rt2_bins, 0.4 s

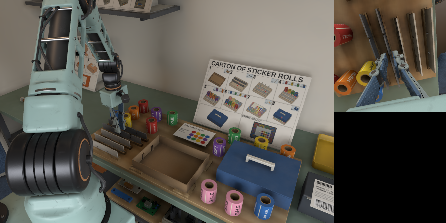R 456 309 72, 0 -1 -100, -100 -3 0, 16. Base. Camera -111 -341 664, 69 49 -53, 57 -82 -3

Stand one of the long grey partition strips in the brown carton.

0 128 128 118 128 128 128 224 128 128 128
